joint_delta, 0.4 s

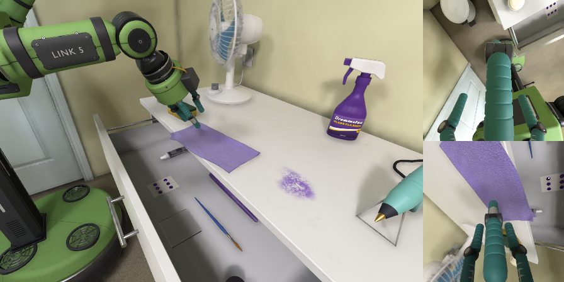R joints 83 94 -75 90 99 -65 74, 477 -541 293, 55 10 -83, -82 -14 -56, 44. L joints 138 -10 -109 33 140 -115 47, 452 -30 562, 0 0 -100, 0 -100 0, 102. Torso joints 595. Camera 240 -963 515, 49 70 -52, 83 -56 3

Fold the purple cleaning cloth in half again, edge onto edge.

R478443484401514531445500 L499498500497500499499500
